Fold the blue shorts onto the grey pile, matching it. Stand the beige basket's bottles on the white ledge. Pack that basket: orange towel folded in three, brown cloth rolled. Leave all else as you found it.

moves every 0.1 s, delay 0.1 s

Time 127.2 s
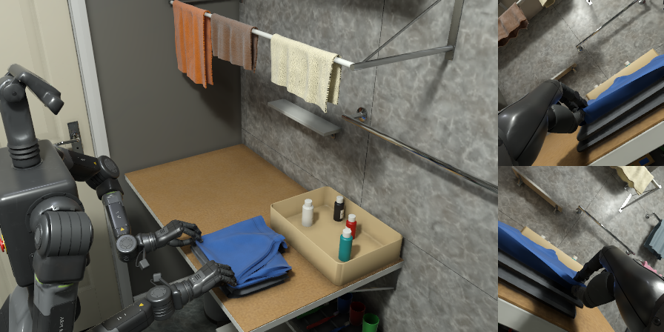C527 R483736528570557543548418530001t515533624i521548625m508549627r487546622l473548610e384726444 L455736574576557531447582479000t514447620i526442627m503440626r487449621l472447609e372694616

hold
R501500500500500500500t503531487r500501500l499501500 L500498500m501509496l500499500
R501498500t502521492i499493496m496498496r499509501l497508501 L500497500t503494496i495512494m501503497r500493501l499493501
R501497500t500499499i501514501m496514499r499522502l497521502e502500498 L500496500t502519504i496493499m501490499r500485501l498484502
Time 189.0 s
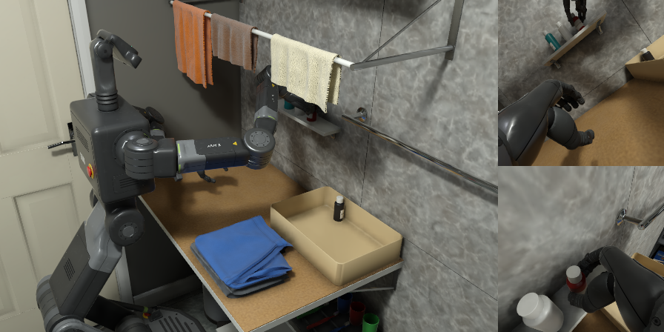C527 R556652658534572561587500451034t516519625i524569626m506569625r490543556l478541551e504651571 L470719656562574525431567473050t515486624i521421625m504420625r487420622l473418609e396686711

Rt499488500i500515500m500514500l500499503
Rt499487500i500516500m500516500r500498507l501498506
Rt500493500i500510499
Rr500501503l500500503
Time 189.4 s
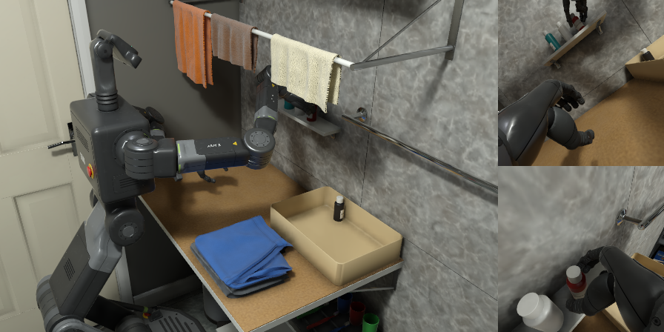C527 R556652658534572561587500451065t515506625i524586626m506586625r490541563l479540556e504651571 L470719656562574525431567473050t515486624i521421625m504420625r487420622l473418609e396686711

Rr500500502l500500502
R499498499r500500502l500500502
Rr500499502
hold
Rr500499501
hold
R495498494501500500500i500499500m500499500
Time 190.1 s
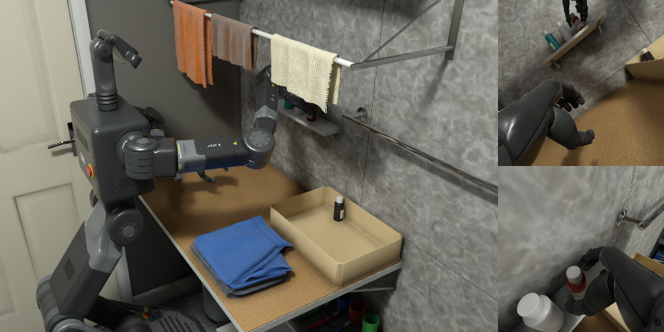C527 R556652658534572561587500451066t515506625i524587625m506587625r490540566l479540559e504651571 L470719656562574525431567473050t515486624i521421625m504420625r487420622l473418609e396686711

R490498484502500499500t500505500i499496500m500497500r500500499
R486498475503500498500t499501500i500498500m500498500r499500500e505507473
R484498472504500498500t500504500i500497500m500498500e505506469
R483498471505500497500t499500500i500501500m501500500r500500501e503510470
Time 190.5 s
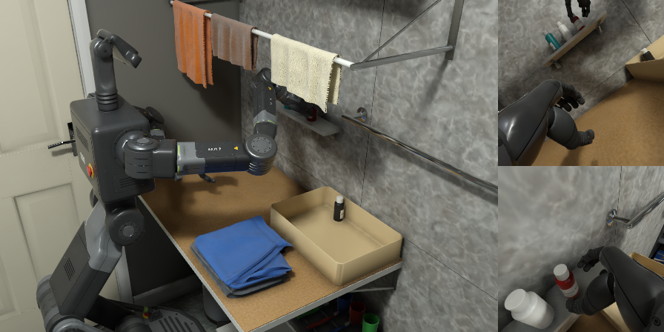C527 R552651651536569563587500451061t515509625i524584625m506585625r490540566l479540559e506653564 L470718657562574525431567473050t515486624i521421625m504420625r487420622l473418609e396686711

R481501471506500497500m501500500e502512468
R482501471506500497500t500499500m500501500e500512468
R486504473505501497500m499500500
R490507474503503498500
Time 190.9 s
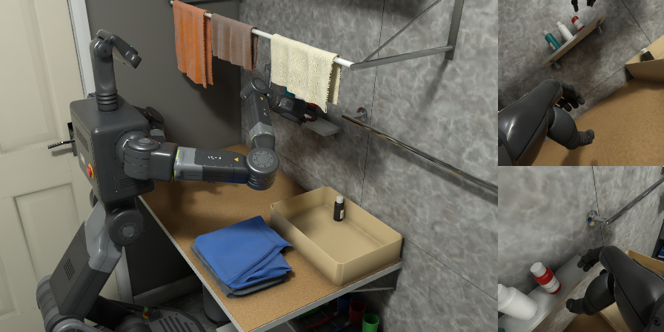C527 R545652639539562568587500451061t515509625i524585625m507585625r490540566l479540559e507657551 L470718656562574525431567473050t515486624i521421625m504420625r487420622l473418609e396686711

R494514476500505500500
R496521477499506501500
R498530477499506501500
R499536477499507501500e494516479
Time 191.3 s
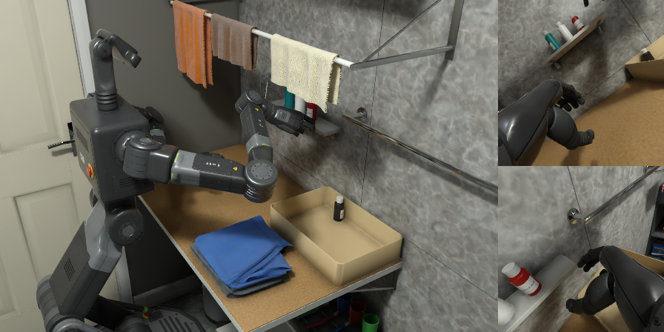C527 R543659629544561566583500444062t515509625i524585625m506585625r490540566l479540559e506662542 L470719656562574525431567473050t515486624i521421625m504420625r487420622l473418609e396686711

R500540477499507501500e493516480
R501542479498507501500e493516482
R503543481498507501500e493516486
R505540484498507501500e493515489
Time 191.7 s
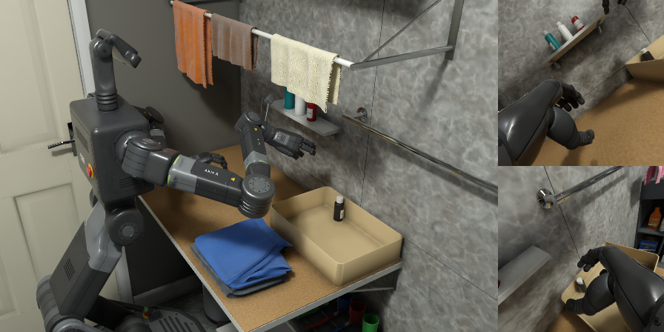C527 R544676620549563560577500436062t515509625i524585625m506585625r490540566l479540559e503669534 L470719656562574525431567473050t515486624i521421625m504420625r487420622l473418609e396686711

R507536487498507502500e494513493
R509533490498507502500e495511497
R512531492498507502500e497509501
R515530495499506502500
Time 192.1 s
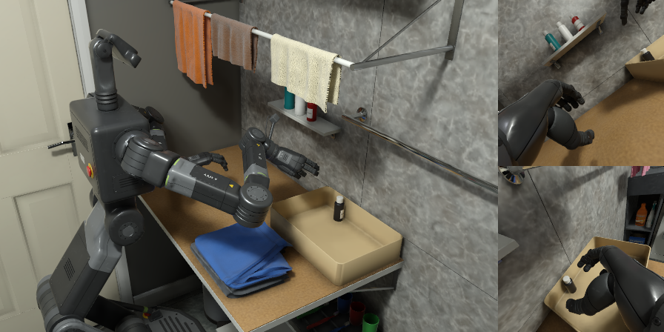C527 R548692614553566553571500429062t515509625i524585625m506585625r490540566l479540559e500674531 L470718656562574525431567473050t515486624i521421625m504420625r487420622l473418609e396686711

R517528497498505502500
R519527499498506502500
R520525500498506502500
R520524502499505502500
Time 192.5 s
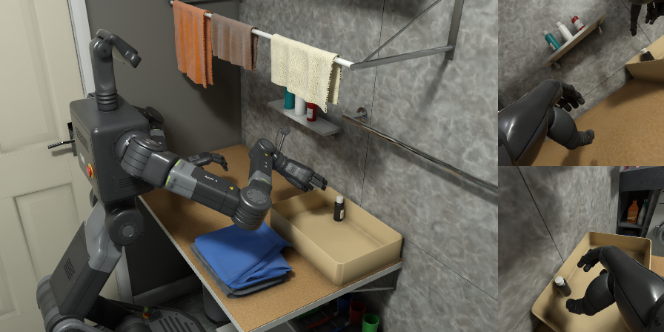C527 R556704613555569547564500423062t515509625i524585625m506585625r490540566l479540559e499679533 L470719656562574525431567473050t515486624i521421625m504420625r487420622l473418609e396686711

R521523503499505501500
R522522504499505501500
R522522505498505501500e501503520
R517516504
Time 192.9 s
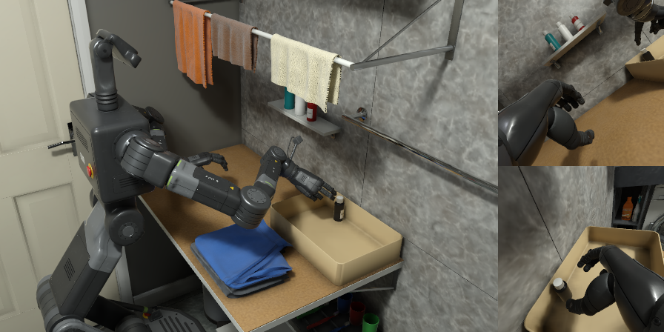C527 R566715615557571542559501419062t515509625i524585625m506585625r490540566l479540559e499682540 L470719656562574525431567473050t515486624i521421625m504420625r487420622l473418609e396686711

R508507502
R500500500500501500500
hold
hold
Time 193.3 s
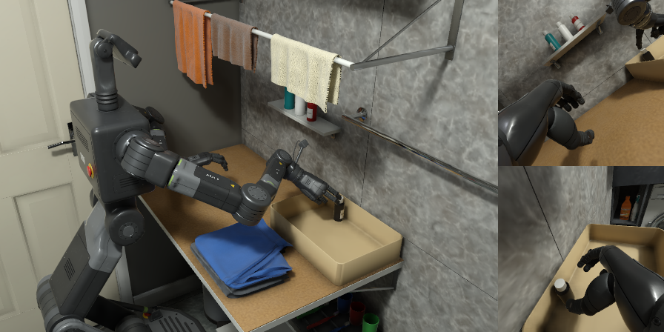C527 R569718615558572539557500418062t515509625i524585625m506585625r490540566l479540559e499682544 L470719656562574525431567473050t515486624i521421625m504420625r487420622l473418609e396686711

hold
hold
R500499500
R499499501
hold
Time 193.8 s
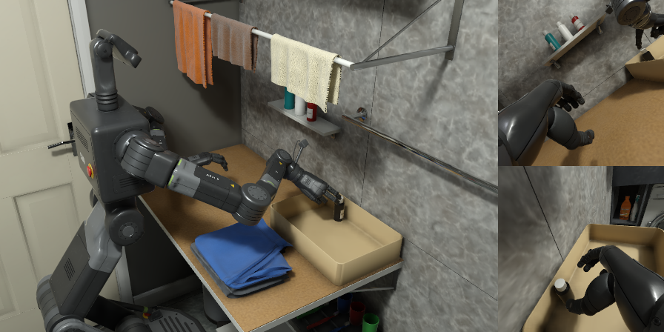C527 R569718616557572539557500418062t515509625i524585625m506585625r490540566l479540559e499682545 L470719656562574525431567473050t515486624i521421625m504420625r487420622l473418609e396686711

R499499500
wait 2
R501502501
R503506502
R504510504
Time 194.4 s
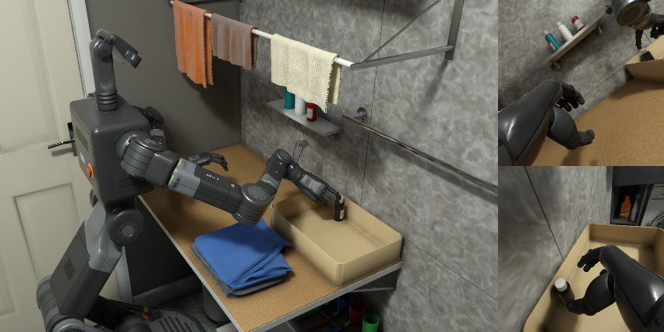C527 R569718616558572539557500418062t515509625i524585625m506585625r490540566l479540559e499683545 L470719656562574525431567473050t515486624i521421625m504420625r487420622l473418609e396686711

R506511505
R508513505500500500500
R509515506
R509517507
